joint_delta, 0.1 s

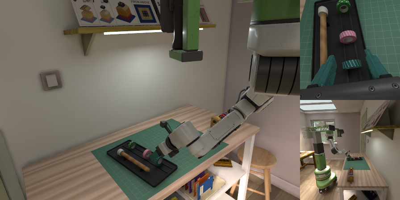R joints 39 66 -142 129 -9 -68 -88, 677 218 64, 56 38 -73, 56 -83 0, 62. Torso joints 491. Base. Camera -29 368 582, 93 -17 -33, -20 -98 -5

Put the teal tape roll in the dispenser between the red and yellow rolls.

R506485485471475522509500 B500500500
